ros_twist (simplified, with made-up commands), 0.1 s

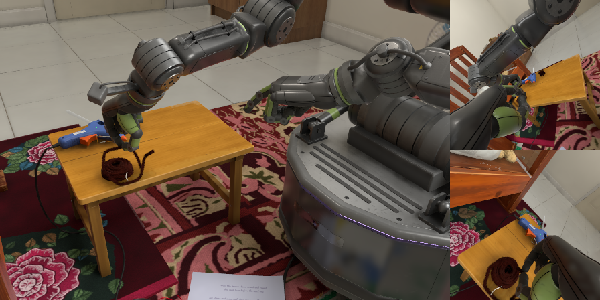R 536 -259 292, 1 -1 -100, 26 -97 1, 0, tips 18 34 107, 19 50 108, 7 45 63, -10 43 56, -22 42 51. L 323 -62 371, 19 -29 -94, -49 80 -35, 0, tips 33 -78 95, 28 -110 121, 5 -40 64, -10 -37 59, -22 -37 55. Camera 727 420 711, -45 -72 -52, -85 52 2

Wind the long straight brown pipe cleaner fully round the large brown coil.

right_twist: {linear: {x: -0.001, y: 0.020, z: 0.003}, angular: {x: 0.00, y: 0.00, z: 0.00}}
right_gripper: {position: 0.000}
right_thumb: {thumb_x: 0.000, thumb_y: 0.000, thumb_z: 0.000}
right_index: {index_x: 0.000, index_y: 0.000, index_z: 0.000}
right_middle: {middle_x: 0.000, middle_y: 0.000, middle_z: 0.000}
right_ring: {ring_x: 0.000, ring_y: 0.000, ring_z: 0.000}
right_little: {little_x: 0.000, little_y: 0.000, little_z: 0.000}
left_twist: {linear: {x: 0.000, y: 0.000, z: 0.000}, angular: {x: 0.00, y: 0.00, z: 0.00}}
left_gripper: {position: 0.000}
left_thumb: {thumb_x: 0.000, thumb_y: 0.000, thumb_z: 0.000}
left_index: {index_x: 0.000, index_y: 0.000, index_z: 0.000}
left_middle: {middle_x: 0.000, middle_y: 0.000, middle_z: 0.000}
left_ring: {ring_x: 0.000, ring_y: 0.000, ring_z: 0.000}
left_little: {little_x: 0.000, little_y: 0.000, little_z: 0.000}
